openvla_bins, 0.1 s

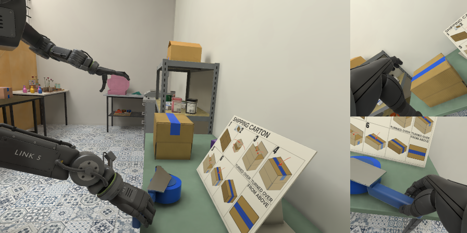R -93 257 511, 4 81 58, 98 9 -18, 16, tips 14 28 106, 19 57 105, 4 56 104, -10 67 103, -23 69 92. L -287 -144 919, 35 87 35, -86 44 -26, 81, tips 13 31 89, 17 -110 89, 3 -111 91, -10 -111 87, -26 -105 70. Base. Camera 1165, 6 -98 -20

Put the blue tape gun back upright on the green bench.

134 122 128 129 123 128 5 128 128 128 128 128 128 128 128 128 128 128 128 128 128 128 128 128 128 128 128 128 255 128 128 128 128 128 128 128 128 128 128 128 128 128 128 128 128 128 128
